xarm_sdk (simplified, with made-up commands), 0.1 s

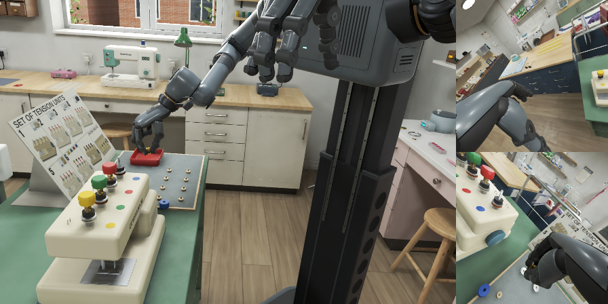R 440 -347 188, 1 0 -100, 93 -37 1, 4, tips 17 36 123, 24 56 124, 6 58 124, -13 42 59. L 549 258 541, 0 0 -100, -100 0 0, 96, tips 17 13 122, 29 -106 123, 6 -107 125, -18 -107 121. Camera 858 515 597, -59 -70 -40, -78 62 6
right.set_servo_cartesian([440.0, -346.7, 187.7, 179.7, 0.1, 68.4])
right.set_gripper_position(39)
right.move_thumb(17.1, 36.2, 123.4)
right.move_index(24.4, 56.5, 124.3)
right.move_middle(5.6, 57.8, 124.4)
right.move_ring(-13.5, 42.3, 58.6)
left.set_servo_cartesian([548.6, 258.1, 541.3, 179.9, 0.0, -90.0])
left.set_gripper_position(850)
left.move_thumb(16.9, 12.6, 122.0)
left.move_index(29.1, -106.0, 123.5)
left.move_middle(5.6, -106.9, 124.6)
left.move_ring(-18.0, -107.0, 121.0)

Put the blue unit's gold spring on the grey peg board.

right.set_servo_cartesian([407.8, -365.9, 147.6, 179.6, 0.0, 68.4])
right.set_gripper_position(0)
right.move_thumb(17.7, 41.0, 122.1)
right.move_index(24.4, 54.4, 123.8)
right.move_middle(5.6, 55.5, 123.5)
right.move_ring(-13.4, 42.4, 58.5)
left.set_servo_cartesian([548.5, 257.7, 541.6, 180.0, 0.0, -90.1])
